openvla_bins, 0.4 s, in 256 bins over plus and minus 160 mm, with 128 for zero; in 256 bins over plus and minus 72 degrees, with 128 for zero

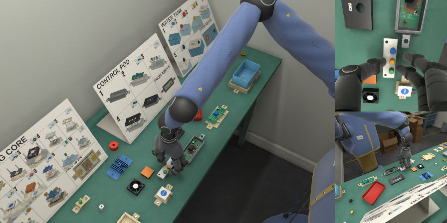R 3 209 1213, -1 66 75, 83 43 -36, 29, tips 0 -22 177, 15 36 182, -15 22 178. Camera 1888, 0 -66 -75

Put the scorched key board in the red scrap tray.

129 123 123 128 128 128 56 128 128 128 128 133 128 128 128 128
